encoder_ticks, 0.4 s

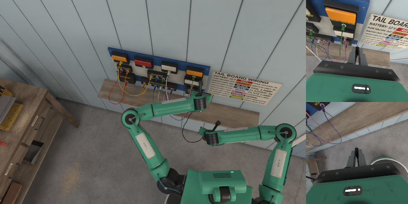R joints 105 7 -100 117 -111 75 -56, 467 113 210, 47 20 -86, -7 -96 -26, 11. L joints 132 44 -108 113 -101 73 -108, 624 188 434, 71 1 -70, 1 -100 -1, 11. Torso joints 573. Base. Camera -98 172 1713, 41 20 -89, 29 -95 -8
3248,2128,912,3381,781,2904,1406,11,3554,2543,817,3336,904,2879,816,11,573,0,0,2048

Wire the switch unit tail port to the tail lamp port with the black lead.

3248,2125,912,3379,781,2905,1406,0,3554,2547,817,3338,903,2877,815,0,573,0,14,2048
